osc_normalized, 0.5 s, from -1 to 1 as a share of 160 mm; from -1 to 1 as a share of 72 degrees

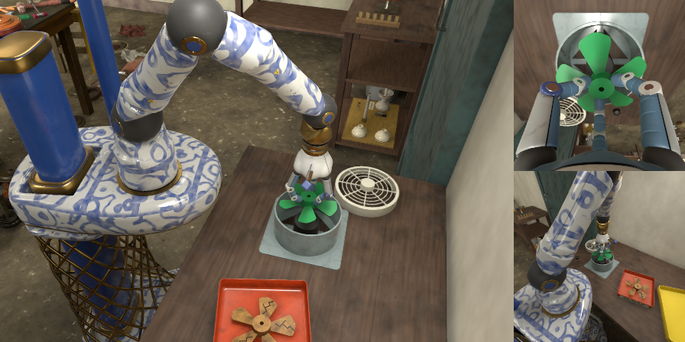R 460 1 135, 1 0 -100, -77 64 -1, 34, tips 0 -22 147, 24 14 146, -22 13 146. Base. Camera 404 -755 879, -8 74 -66, 99 10 0

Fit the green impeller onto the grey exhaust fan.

[0.001, 0.002, -0.035, 0.000, 0.000, 0.000, 0.74, 0.000, -0.022, 0.006, 0.024, 0.019, 0.012, -0.027, 0.019, 0.015, 0.000, 0.000, 0.000]
